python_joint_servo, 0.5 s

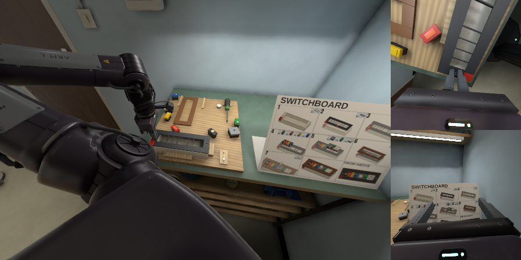R joints 14 26 19 142 -67 -29 -110, 496 -158 1146, 87 49 -7, 50 -86 11, 110. L joints 47 139 -55 139 -68 22 -111, 199 456 940, 0 0 -100, -57 -82 0, 8. Torso joints 655. Base. Head 50 47. Camera 103 62 1366, 43 53 -73, 77 -64 0
right.servo_j([0.244, 0.460, 0.331, 2.485, -1.170, -0.514, -1.916])
right.gripper.move(0.110)
left.servo_j([0.823, 2.424, -0.962, 2.419, -1.183, 0.387, -1.937])
left.gripper.move(0.008)
torso.move(0.655)
base.move(0.000, 0.000, 0.000)
head.move(0.881, 0.820)

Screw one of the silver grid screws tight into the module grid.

right.servo_j([0.250, 0.462, 0.329, 2.485, -1.173, -0.515, -1.910])
left.servo_j([0.807, 2.434, -0.962, 2.421, -1.163, 0.391, -2.882])
left.gripper.move(0.000)
torso.move(0.654)
